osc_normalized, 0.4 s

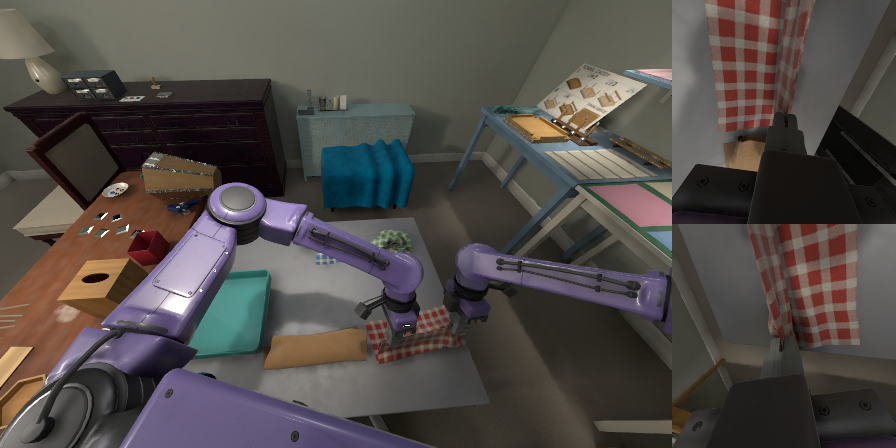R 377 -241 62, -33 -12 -94, 87 34 -35, 3. L 312 -84 68, -33 -12 -94, -87 -36 35, 2. Base. Camera 126 18 669, 64 15 -75, 23 -97 0

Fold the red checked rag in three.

[0.082, 0.032, -0.070, -0.081, 0.206, 0.002, 0.87, 0.112, 0.049, -0.077, -0.083, 0.202, -0.001, 1.00, 0.000, 0.000, 0.000]
